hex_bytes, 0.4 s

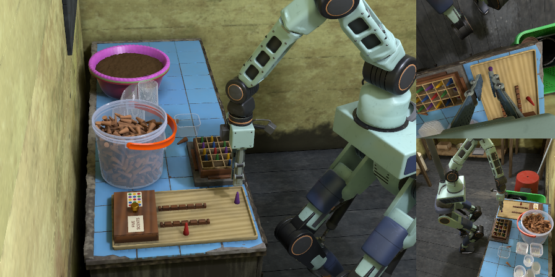R 109 1022 1390, 0 100 0, 14 0 -99, 20. Base. Camera 1109, 2 54 84, 100 -3 0

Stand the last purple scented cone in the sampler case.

8028CA865800800800DA9800800800
